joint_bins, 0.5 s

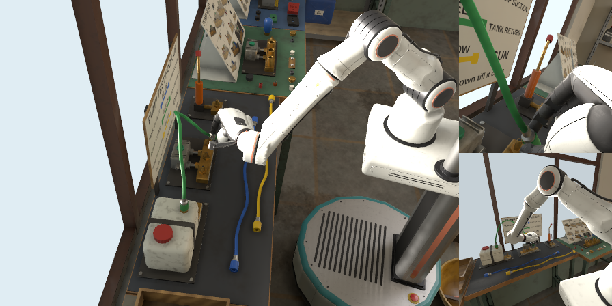R joints -40 44 96 133 -84 1, 673 205 108, 44 -23 -87, 33 -86 40, 5, tips 21 49 176, 23 87 178, 9 64 90, -14 60 80, -31 59 72. Torso joints 573. Camera 352 1202 1115, 18 -67 -72, -95 -30 4

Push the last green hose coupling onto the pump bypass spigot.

116 113 159 106 158 205 0 128 128 128 128 128 128 128 128 128 128 128 128 128 128 128 128
